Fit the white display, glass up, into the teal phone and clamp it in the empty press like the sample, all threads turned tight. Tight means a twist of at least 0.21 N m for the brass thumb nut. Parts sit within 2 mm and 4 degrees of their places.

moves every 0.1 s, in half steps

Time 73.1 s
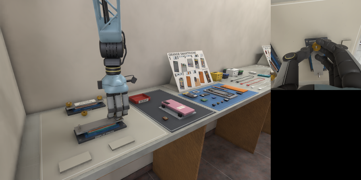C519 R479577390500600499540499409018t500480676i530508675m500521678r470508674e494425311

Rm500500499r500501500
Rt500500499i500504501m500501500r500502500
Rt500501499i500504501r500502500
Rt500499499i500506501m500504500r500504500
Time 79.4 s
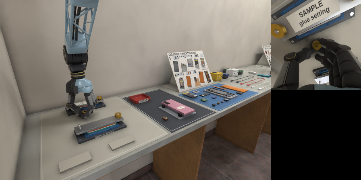C519 R437585408500600499600500507009t500486673i530518677m500518677r470507674e491452330

R501476501500494500500
R501462501500468500500t500514494m500488496
R503456500500438500500
R501458499500418500500t500516493i500485494m500487495
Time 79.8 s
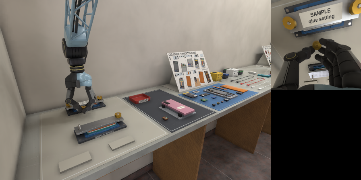C519 R437578408500600499593500536009t500485673i530518677m500517677r470507674e493446330

R500466500500408500500
R499472499500402500500
R503474497499400499500
R504474493499400499500t500515493m500488495
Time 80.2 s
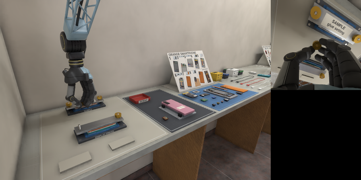C519 R437572408501600499549500587009t500485673i530518677m500517677r470507674e499440334

R502476489499400501500
R504480484499400501500t500514494
R505484480500400500500
R506488478500398500500
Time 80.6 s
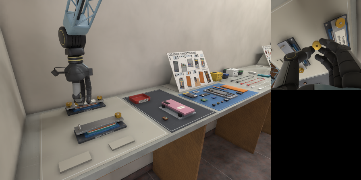C519 R438568404501600499480501598009t500485674i530518677m500517677r470507674e504434338

R504494474500398500500
R506496476499396501500
R506500473499394501500
R506498476500394500500
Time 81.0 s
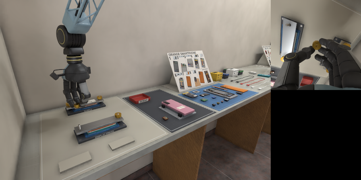C519 R439568399500600499419501558009t500485674i530518677m500517677r470507674e511430342

R507498474500396500500
R506498473500396500500
R507500474500394500500t500513494r500501500
R506500473499394499500
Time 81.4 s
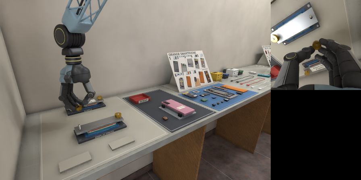C519 R440568393500600500401500487009t500485674i530518677m500517677r470507674e516427346

R506500473497394500500
R507500474499396501500
R507500474499396501500
R506498473500394500500
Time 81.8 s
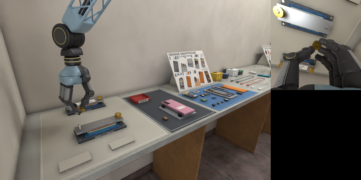C519 R441568388501600499436499423009t500485674i530518677m500517677r470508674e523427351

R506500473500394500500
R506500473499394501500
R506500473499394501500
R507500474500396500500
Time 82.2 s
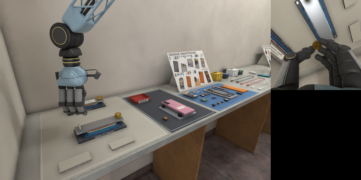C519 R442568383500600499507499400009t500485674i530518677m500517677r470508674e529428357

R507500471500396500500
R507500471499394501500
R507500474499394501500
R506498476499394501500
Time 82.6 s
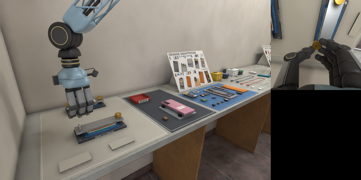C519 R443568377500600499573499431009t500485674i530518677m500517677r470508674e534430362

R506498470500394500500
R507500469500396500500
R507502469499420501500e521518522
R507502474499450501500e528530531
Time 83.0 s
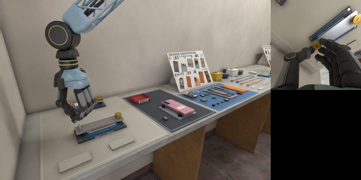C519 R445568371501600499599499489009t500485674i530518677m500517677r470508674e539433366

R507504474500468500500i500484494m500488495r500499500e541560551
R505504477500474500500e552590564
R503508481499482501500e539576549
R504512484e519540523
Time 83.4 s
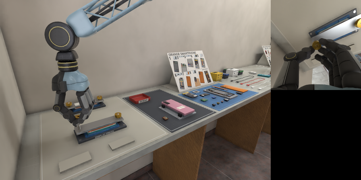C519 R445569367500600499600500505009t500485674i530517677m500517677r470507674e547447376

R502510486e500514506
R501508493
R501504499
hold
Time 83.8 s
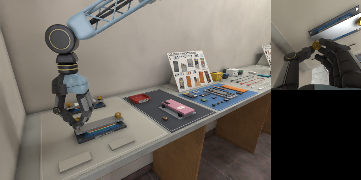C519 R446570366500600499600500505009t500485674i530517677m500517677r470507674e548448377

hold
R500500500
hold
R500500500501500499500
R500500500
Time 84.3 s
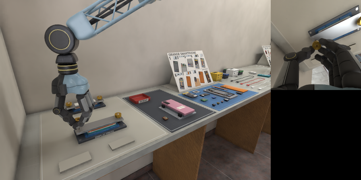C519 R446570365501600499600499505009t500485674i530517677m500517677r470507674e547448377

hold
hold
R501504501
R501508501
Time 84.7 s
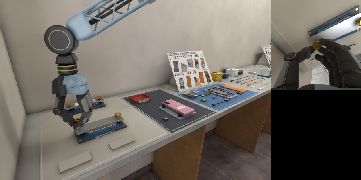C519 R446571366501600499600499505009t500485674i530517677m500517677r470507674e547448377

R501510501
R500508500
R500506500
R500506500
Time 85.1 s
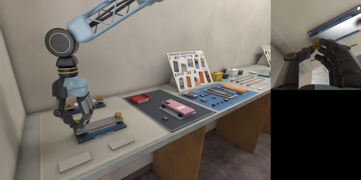C519 R446573366501600499600499505009t500485674i530517677m500517677r470507674e546449377

R500506500
R500506500
R500506500
hold
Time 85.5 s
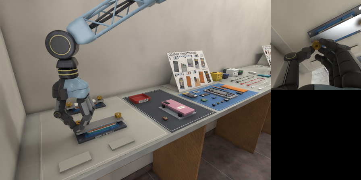C519 R446574366501600499600499505009t500485674i530517677m500517677r470507674e546450377

Rt500513495i500484493
hold
hold
R500504500
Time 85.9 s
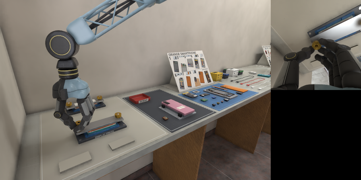C519 R446574366501600499600499505009t500484674i530517677m500516676r470507674e546450377

R499510499t500509497i500488495m500492497r500503501
R499512499t500506498i500489496m500493498r500504502
R499508499500504500500m500494498
R497500500500522500500t500508497m500493498
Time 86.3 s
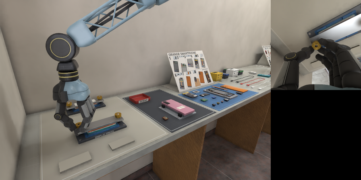C519 R446576366501600499600499504010t500483675i530517676m500516677r470510675e545451377

R493498502500546500500t500510496i500488495m500492497r500500499e494492495
R489498503500570500500t500512495m500491497r500498499
R487498505500584500500t500513495i500487495
R488498508500592500500e478480483
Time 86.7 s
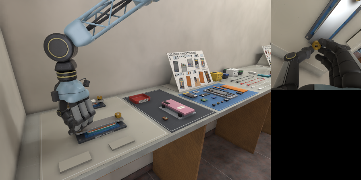C519 R444576366501600499592499461010t500483675i530516676m500516677r470509674e543448375

R489496509500594500500t500512495e484480485
R491498510500596500500t500511495e482480484
R494498513500596500500e482476481
R495496514501596499500t500510496i500488496m500492497r500501501e482476481
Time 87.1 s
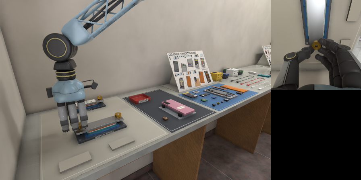C519 R442576368500600499540499408009t500483675i530517676m500516677r470509674e539444372

R498498514501596499500
R501498514500596500500i500488495r500501500
R501496514500596500500
R505498513501596499500e485474478
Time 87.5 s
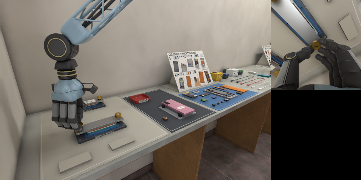C519 R442576371500600499473499404009t500483675i530517677m500516677r470510675e535439368

R506498511501596499500
R508496510500596500500
R509496508500598500500
R510496507500600500500
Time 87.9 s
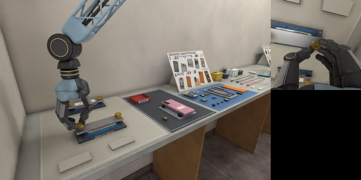C519 R444576373500600499418500443009t500483675i530516676m500516677r470510675e532433362

R512496505500600500500e482472473
R511496502500600500500e483472471
R511496499499600499500e480474468
R510496498499600499500e477474466
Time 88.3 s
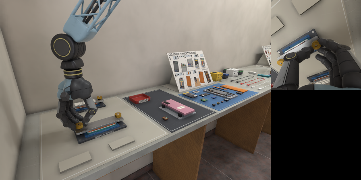C519 R446576373500600499401500510009t500482675i530516676m500515677r470510675e528428356

R510496495499600499500e476474464
R508496494500600500500e473472459
R508496491500602500500i500490496m500494497e473474456
R505496488500606500500e470476453
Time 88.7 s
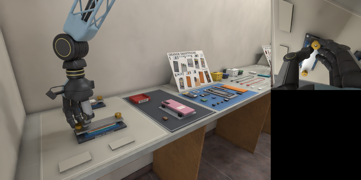C519 R449576372500600499432501573010t500482675i530515676m500515676r470510675e523422348

R502496489500608500500e468478452
R501496487500610500500t500513495e465480449
R497496486500610500500e465484449
R492496488500610500500
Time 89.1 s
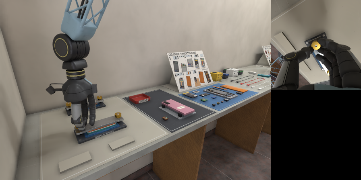C519 R450576369501600499503501600010t500482675i530515676m500515676r470510675e516418339

R491496489500608500500
R487496491501610501500
R485496492501612501500
R483496495501614499500
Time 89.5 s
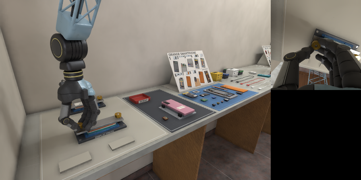C519 R449576366500600499573501569010t500482675i530516676m500516676r470510675e508417327

R483496498501614499500e464506448
R483496501503614500500e467506451
R485496505501612501500e467510451
R485496508500610500500t500509496i500491497m500494498e464512448
